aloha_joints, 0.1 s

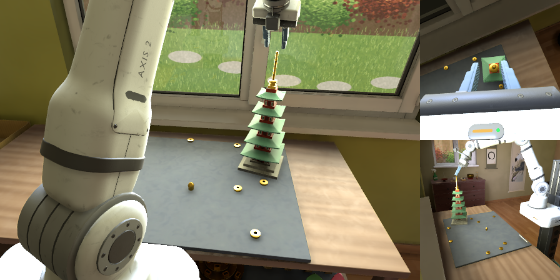R joints 26 22 83 6 43 -12, 669 -275 440, 50 -16 -85, -30 -95 0, 37. Torso joints 486. Base. Camera -159 -167 600, 86 7 -51, 10 -99 2
[0.449, 0.384, 1.457, 0.112, 0.757, -0.205, 0.34, 0.486, 0.000, 0.000, 0.000]

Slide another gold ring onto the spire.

[0.391, 0.315, 1.568, 0.051, 0.729, -0.100, 0.34, 0.486, 0.000, 0.000, 0.000]
